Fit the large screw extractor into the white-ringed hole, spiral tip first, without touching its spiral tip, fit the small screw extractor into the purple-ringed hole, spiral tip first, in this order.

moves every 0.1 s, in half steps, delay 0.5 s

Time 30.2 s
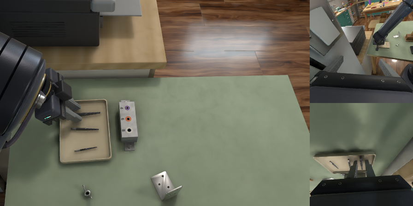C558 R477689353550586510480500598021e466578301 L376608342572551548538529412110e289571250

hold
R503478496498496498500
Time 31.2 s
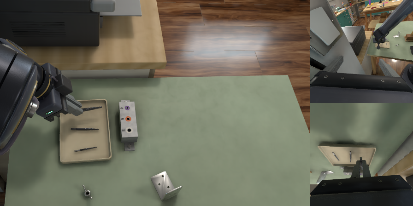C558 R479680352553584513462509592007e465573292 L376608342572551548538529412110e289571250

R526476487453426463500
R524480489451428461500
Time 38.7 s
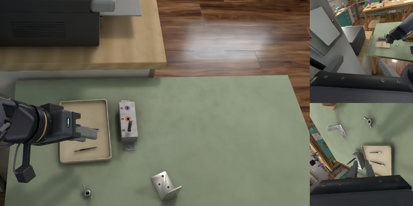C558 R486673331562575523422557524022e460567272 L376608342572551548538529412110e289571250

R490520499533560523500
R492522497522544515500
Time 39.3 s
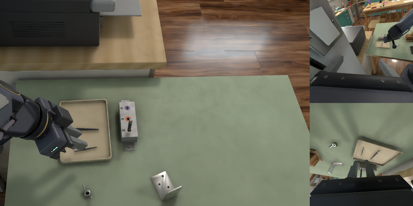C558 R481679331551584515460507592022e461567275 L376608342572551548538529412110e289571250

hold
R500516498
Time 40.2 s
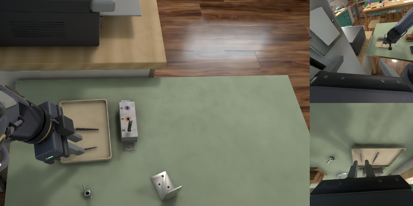C558 R481686331549586514473500596022e465570283 L376608342572551548538529412110e289571250

hold
hold
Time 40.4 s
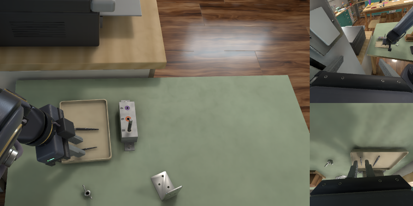C558 R481689331549586514473500596022e465571285 L376608342572551548538529412110e289571250

R498500500500500500478
hold
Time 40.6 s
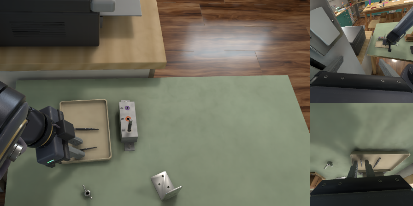C558 R481689331549586514473500596022e466571286 L376608342572551548538529412110e289571250

hold
hold
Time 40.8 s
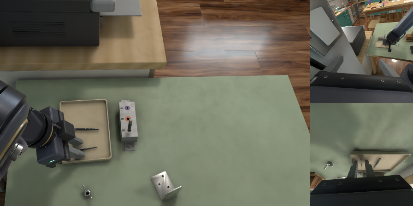C558 R481689331549586514473500596022e466571286 L376608342572551548538529412110e289571250

hold
R500500498
hold
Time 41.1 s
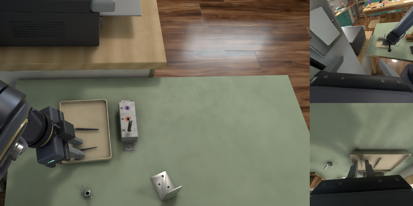C558 R481690331549586514473500596020e466571286 L376608342572551548538529412110e289571250

hold
hold
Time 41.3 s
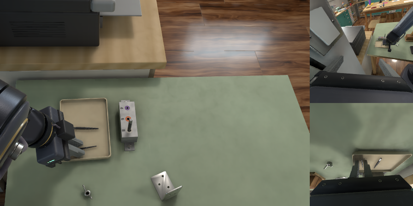C558 R481689331549586514473500596002e466571286 L376608342572551548538529412110e289571250

R502478500498496498500
R506458503495488495500
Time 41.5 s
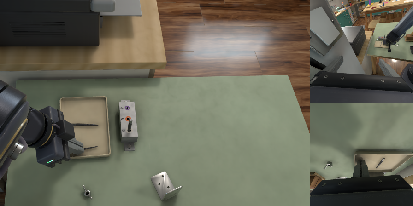C558 R481689331549586514473500596001e466571286 L376608342572551548538529412110e289571250

R511448510488468488500
R516448516478448481500
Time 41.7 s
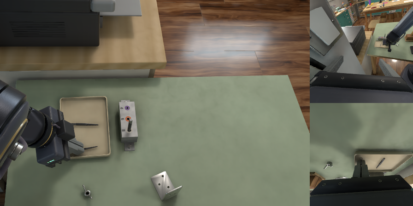C558 R481689331549586514473500596001e466571286 L376608342572551548538529412110e289571250

R517454521469434475500
R521460523464424469500
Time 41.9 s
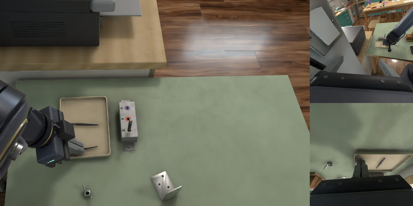C558 R481688331550586514472500596001e465571284 L376608342572551548538529412110e289571250

R521468521460420466500
R521472521457422464500
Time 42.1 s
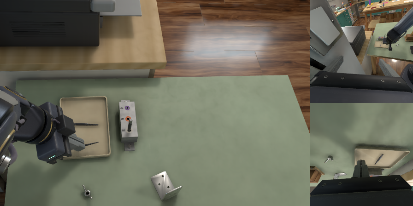C558 R482682332551584516462506592001e463569279 L376608342572551548538529412110e289571250

R521476521457426462500
R521480521455428461500
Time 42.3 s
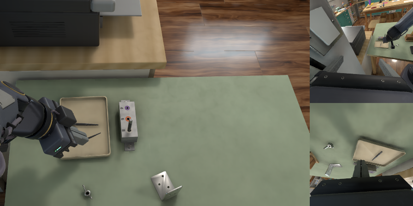C558 R484678334554582519443519580001e462568276 L376608342572551548538529412110e289571250

R519484521451428459500
R519486521451432457500
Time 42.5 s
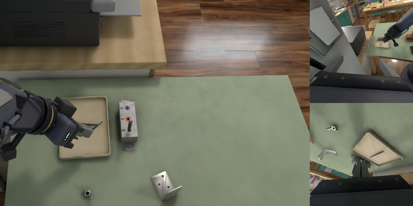C558 R487674337558578525426538555001e461567274 L376608342572551548538529412110e289571250

R519486521450432457500
R519488521450434457500
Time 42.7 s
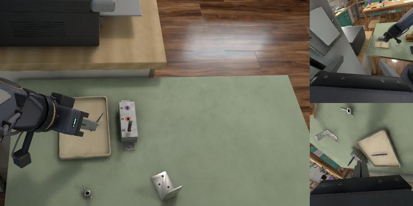C558 R489671339561574529421555526001e461567274 L376608342572551548538529412110e289571250

R519490521448438456500
R519492521446438454500
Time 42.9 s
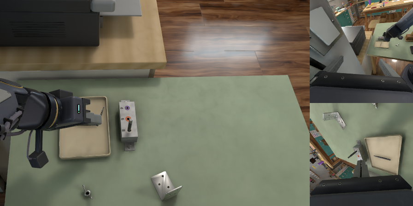C558 R491670341564570533428569494001e461567275 L376608342572551548538529412110e289571250

R519494521446440454500
R521496521444442454500
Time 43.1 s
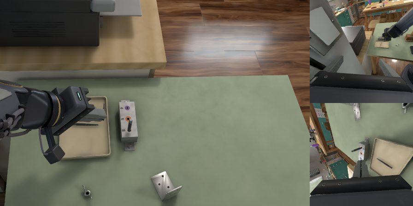C558 R493668344566565537445575463001e462567276 L376608342572551548538529412110e289571250

R521500521442444452500
R521504523444444452500
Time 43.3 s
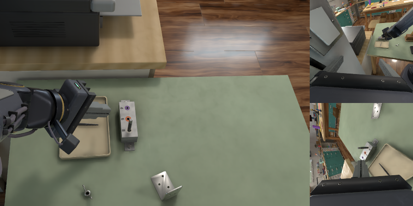C558 R496668346568562540470573438001e462568277 L376608342572551548538529412110e289571250

R521508523450450457500
R522512519457460462500
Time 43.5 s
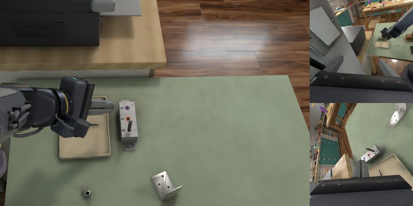C558 R498667349569558544505557418001e463568279 L376608342572551548538529412110e289571250

R516520514471474474500
R511524512486486486500
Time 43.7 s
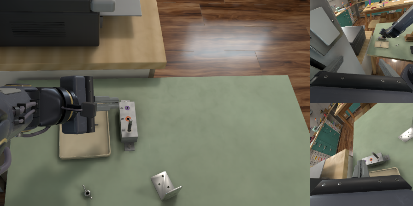C558 R500667351570556545525541412001e463569281 L376608342572551548538529412110e289571250

R505514505e514512514
R502504500
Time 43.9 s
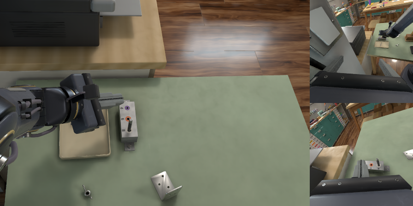C558 R503668354570553548547518413001e464570284 L376608342572551548538529412110e289571250

hold
R498498498500500500500
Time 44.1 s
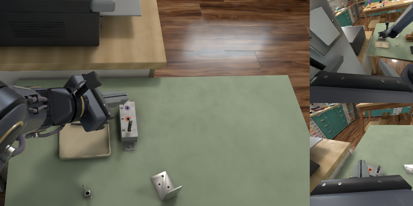C558 R505670356570552550557502418001e465572288 L376608342572551548538529412110e289571250

hold
R498500498
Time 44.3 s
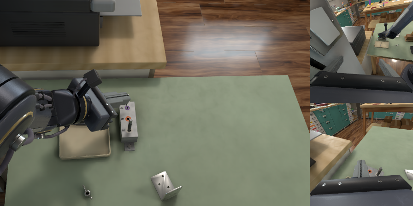C558 R505672357570551550559499419001e467573290 L376608343572551548538529412110e289571250

R500506498502500498500
R500510498503500496500
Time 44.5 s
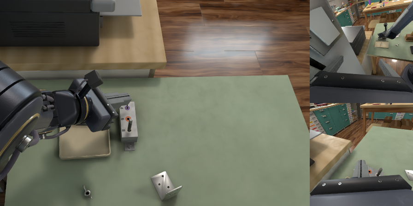C558 R505672357570551550559499419001e467574290 L376608342572551548538529412110e289571250

R500514498
R500516500
R500518500
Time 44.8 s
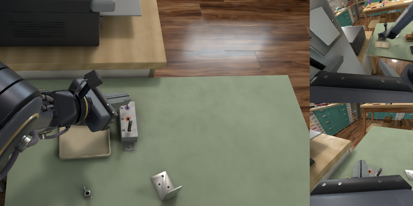C558 R505672357570551550559499419001e467574290 L376608342572551548538529412110e289571250

R500518498
R498516498
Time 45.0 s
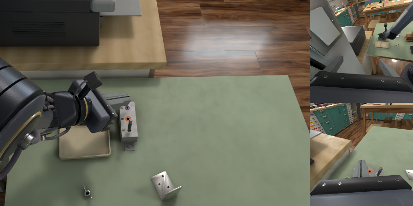C558 R505674357571550551559499419001e468575292 L376608342572551548538529412110e289571250

R498512498
R498510498
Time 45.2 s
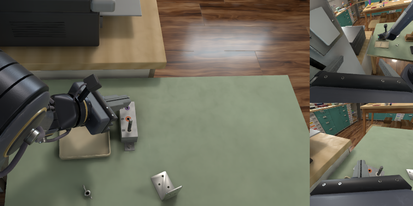C558 R505676357571549551559499419001e469576294 L376608342572551548538529412110e289571250

R500508498
R500504498
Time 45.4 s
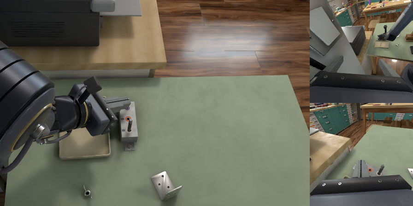C558 R506678357571549551559499419001e470577296 L376608342572551548538529412110e289571250

hold
hold
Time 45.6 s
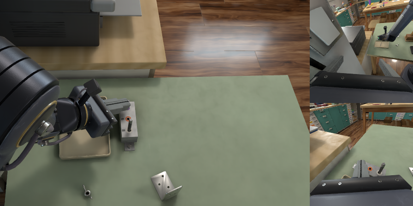C558 R505679357571549551559499419001e470578297 L376608342572551548538529412110e289571250

R498500498500500500521
hold
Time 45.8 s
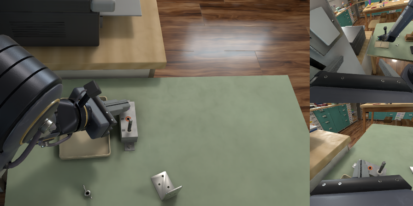C558 R506680357571549551559499419001e471579298 L376608342572551548538529412110e289571250

hold
hold
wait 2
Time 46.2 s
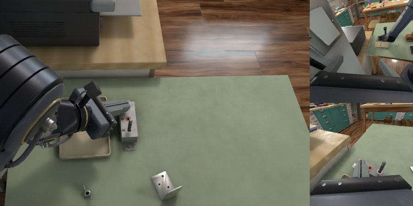C558 R506680357571549551559499419001e471579298 L376608342572551548538529412110e289571250

hold
hold
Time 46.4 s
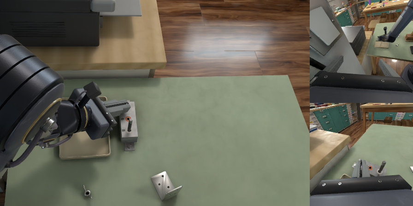C558 R505681357571549551559499419019e471579298 L376608342572551548538529412110e289571250

R485488490500500502500
R471474478497500504528
